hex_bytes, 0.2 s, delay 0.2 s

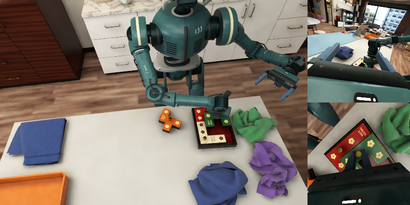R 284 941 580, 14 94 31, 92 -1 -40, 18. L 464 707 550, -78 7 -63, -63 2 78, 110. Base. Camera 1785, -5 81 58, 100 6 0

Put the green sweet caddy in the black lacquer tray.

7F0801830800800800EB9800800800800800800000800800800
